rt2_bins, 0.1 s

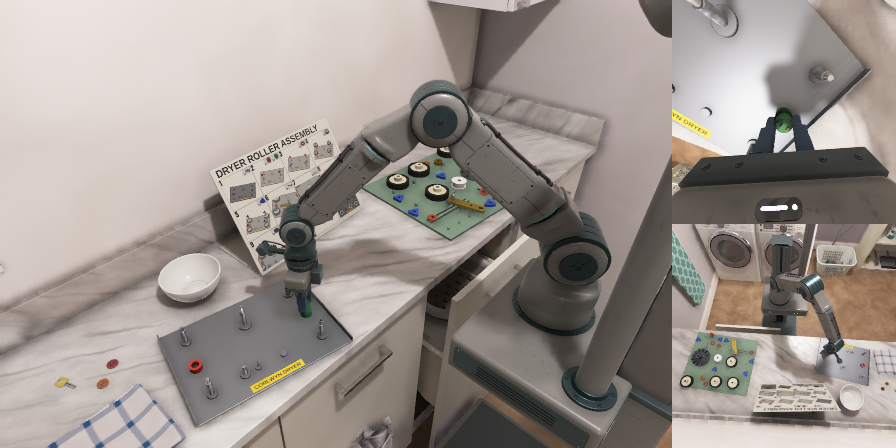R 482 341 44, 1 0 -100, 56 -83 0, 23. Base. Camera -138 802 821, 60 -55 -59, -70 -72 -4

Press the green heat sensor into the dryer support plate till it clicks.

0 128 128 128 128 128 128 254 128 128 128
